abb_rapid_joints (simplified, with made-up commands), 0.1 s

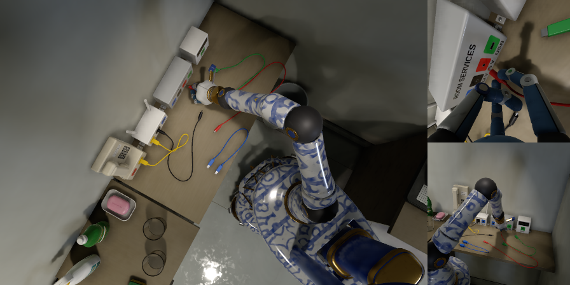R joints 18 41 23 107 -117 2 -86, 659 37 45, 59 16 -79, -76 -24 -61, 18, tips 0 29 103, 11 0 145, -11 1 145. Torso joints 530. Base. Camera 332 203 1360, 9 -7 -99, -64 -77 -1
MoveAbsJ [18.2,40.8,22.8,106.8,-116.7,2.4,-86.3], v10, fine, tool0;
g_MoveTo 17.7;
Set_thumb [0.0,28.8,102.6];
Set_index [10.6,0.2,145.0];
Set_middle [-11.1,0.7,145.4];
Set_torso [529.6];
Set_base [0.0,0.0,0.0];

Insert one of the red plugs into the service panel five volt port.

MoveAbsJ [14.7,41.1,19.1,104.9,-115.1,1.0,-85.9], v150, fine, tool0;
g_MoveTo 2.8;
Set_thumb [0.0,28.7,102.7];
Set_index [-5.5,-2.6,136.9];
Set_middle [5.7,-1.5,136.6];
Set_base [0.2,0.1,0.0];
